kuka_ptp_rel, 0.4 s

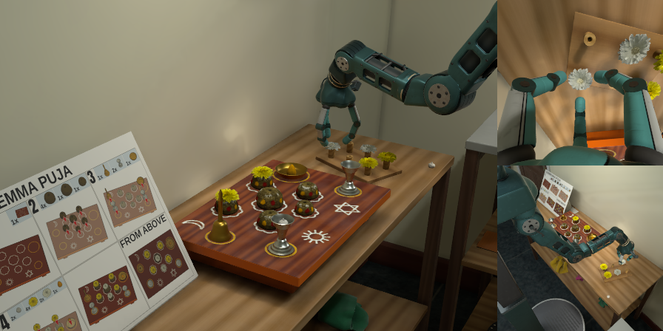R joints 13 24 78 -19 -67 -151, 559 -141 66, 0 0 -100, -76 64 0, 49, tips 0 -32 153, 29 16 153, -29 17 153. Torso joints 697. Base. Camera -166 1531 763, 46 -79 -40, -86 -51 3

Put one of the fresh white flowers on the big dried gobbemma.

PTP_REL {A1 0.08, A2 -0.18, A3 -3.32, A4 -0.49, A5 3.34, A6 1.18}
GRIP(32.5)
SET_thumb({thumb_x 0.0, thumb_y 9.9, thumb_z 0.0})
SET_index({index_x -7.6, index_y -4.4, index_z 0.1})
SET_middle({middle_x 8.0, middle_y -4.4, middle_z 0.1})
